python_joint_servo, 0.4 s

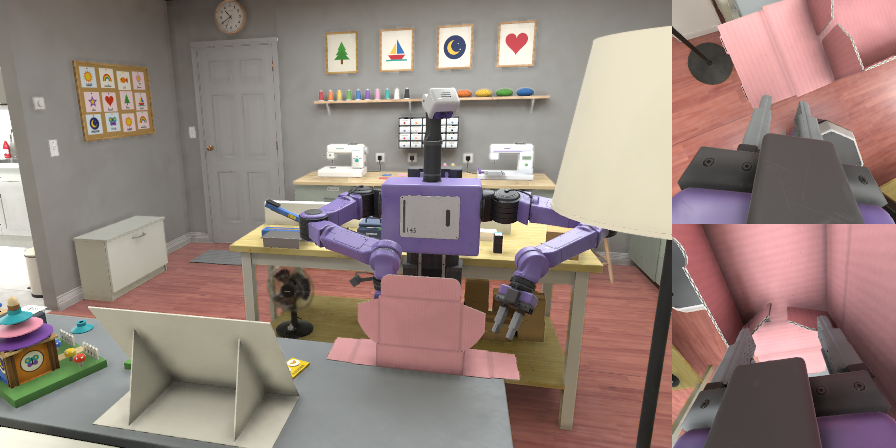R joints 86 25 89 82 -61 -105 -1, 551 -80 854, 0 0 -100, 100 1 0, 76. L joints 74 82 89 129 -98 -52 38, 465 231 839, 45 -34 -83, -51 -86 8, 30. Torso joints 691. Base. Camera 1760 115 1465, -94 -25 -25, -26 97 -2
right.servo_j([1.493, 0.439, 1.552, 1.424, -1.062, -1.825, -0.023])
right.gripper.move(0.076)
left.servo_j([1.284, 1.427, 1.552, 2.259, -1.718, -0.915, 0.661])
left.gripper.move(0.030)
torso.move(0.691)
base.move(0.000, 0.000, 0.000)

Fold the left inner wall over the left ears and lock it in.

right.servo_j([1.472, 0.436, 1.545, 1.420, -1.088, -1.804, -0.034])
right.gripper.move(0.078)
left.servo_j([1.168, 1.510, 1.412, 2.329, -2.385, -0.711, 1.595])
torso.move(0.690)
